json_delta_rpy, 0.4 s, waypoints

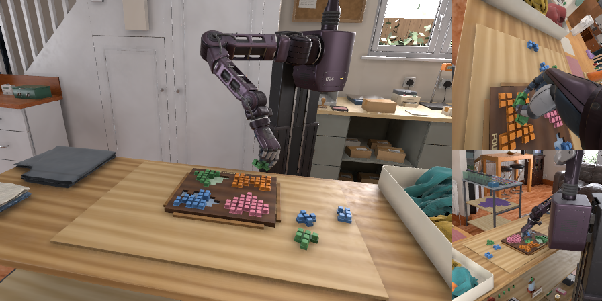R 249 -378 98, -19 -4 -98, 95 25 -20, 16, tips 13 19 104, 13 58 105, 6 38 53, -9 36 47, -18 35 43. Base. Camera 913 -838 444, -84 40 -36, 41 91 3

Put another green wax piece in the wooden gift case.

{"arm": {"position": {"x": -41.4, "y": -102.7, "z": -9.8}, "rotation": {"roll": 1.2, "pitch": -5.8, "yaw": -32.5}, "grip": 0.01, "thumb": {"thumb_x": 0.9, "thumb_y": 12.9, "thumb_z": -2.9}, "index": {"index_x": 1.2, "index_y": -11.8, "index_z": -3.5}, "middle": {"middle_x": 0.0, "middle_y": 0.0, "middle_z": -0.1}, "ring": {"ring_x": 0.3, "ring_y": -0.2, "ring_z": 0.1}, "little": {"little_x": 0.3, "little_y": 0.0, "little_z": 0.0}}, "base": {"forward": -0.1, "left": -0.2, "turn_left": 0.0}}
